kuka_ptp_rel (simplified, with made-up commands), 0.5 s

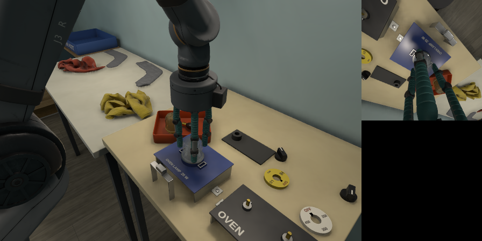R joints -34 26 27 114 -11 45 94, 525 134 89, 1 0 -100, -99 13 -1, 60. Torso joints 777. Camera 235 -181 474, 51 64 -58, 77 -63 -2

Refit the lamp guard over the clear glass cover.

PTP_REL {A1 0.63, A2 -0.82, A3 -1.46, A4 -0.37, A5 -0.56, A6 2.14, A7 -2.91}
GRIP(63.3)
